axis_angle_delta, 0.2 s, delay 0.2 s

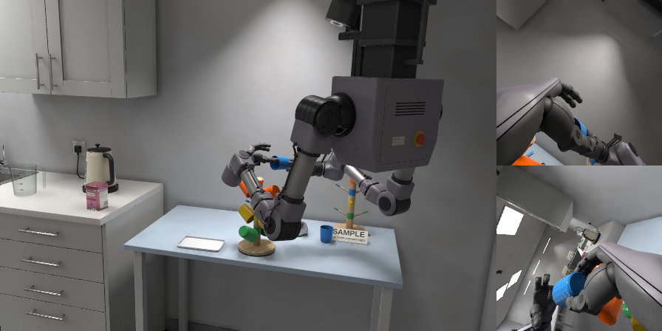R 524 -40 1184, -12 98 16, 98 14 -11, 43, tips 15 16 124, 23 73 125, 5 74 125, -12 43 56, -28 40 51. L 490 58 1236, -12 -99 -4, -92 13 -38, 71, tips 15 -4 125, 24 -90 126, 5 -89 126, -11 -40 66, -27 -38 59. Base. Camera -895 1037 1568, 82 -52 -22, -53 -85 3

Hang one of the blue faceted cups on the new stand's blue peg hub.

right position: -0.1 -0.1 0.0; rotation: -0.75 0.39 -0.53 0.1; gripper: 2.8; thumb: 0.1 1.3 -0.2; index: -0.1 -0.7 -0.1; middle: 0.0 -0.7 -0.2; ring: 0.0 0.0 0.0; little: 0.0 0.0 0.0
left position: -0.1 -0.1 0.0; rotation: -0.90 0.36 -0.26 0.1; gripper: 7.1; thumb: 0.0 0.0 0.0; index: 0.0 0.0 0.0; middle: 0.0 0.0 0.0; ring: 0.0 0.0 0.0; little: 0.0 0.0 0.0
base: 0.5 0.0 1.1
